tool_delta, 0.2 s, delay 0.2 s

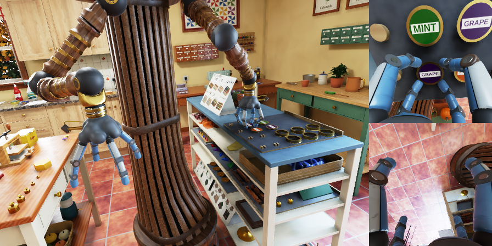R -281 351 632, 0 100 0, 73 0 68, 195, tips 0 -110 179, 109 0 179, 0 109 179, -109 0 179. L 354 474 1259, 0 100 1, 81 0 -59, 63, tips 0 41 179, 42 0 178, 0 -42 178, -41 0 178. Base. Camera 505, -3 33 94, 100 9 0

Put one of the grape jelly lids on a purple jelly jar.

R500500500500500500500m500500500 L511499473500500500497t500499499i499500499m500502499r502500500 B500500500
